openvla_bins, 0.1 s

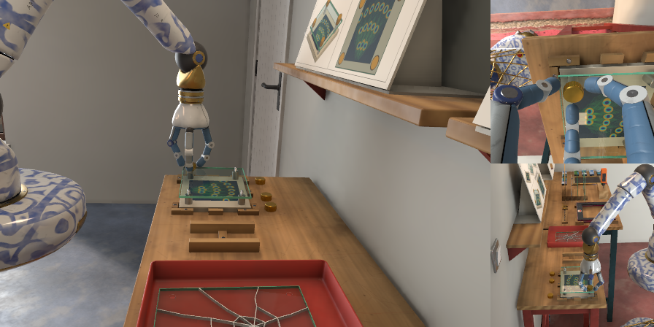R -135 -2 985, -5 96 28, 89 17 -42, 35, tips 0 -25 146, 22 13 146, -22 13 146. Base. Camera 342, 6 -96 -29

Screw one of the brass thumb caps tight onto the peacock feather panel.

129 129 128 130 85 115 62 128 128 128 128 128 128 128 128 128 128 128 128
